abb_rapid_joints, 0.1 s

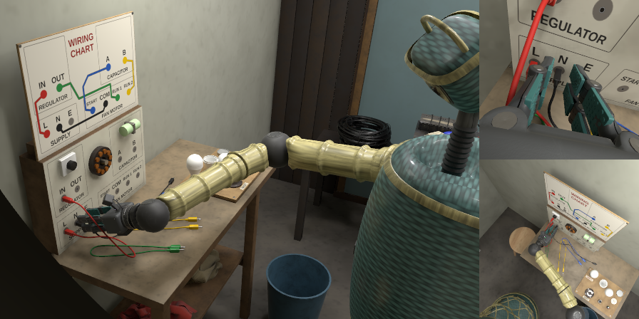R joints 78 13 89 92 10 73 86, 910 181 88, 92 11 -37, 12 -99 1, 26. Torso joints 569. Camera 15 937 907, 43 -77 -48, -86 -51 5
MoveAbsJ [78.1,13.5,89.0,92.4,10.3,72.8,85.9], vmax, fine, tool0;
g_MoveTo 26.0;
Set_torso [569.3];

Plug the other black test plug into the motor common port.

MoveAbsJ [78.6,15.1,89.9,99.0,10.9,77.9,85.9], vmax, fine, tool0;
g_MoveTo 36.0;
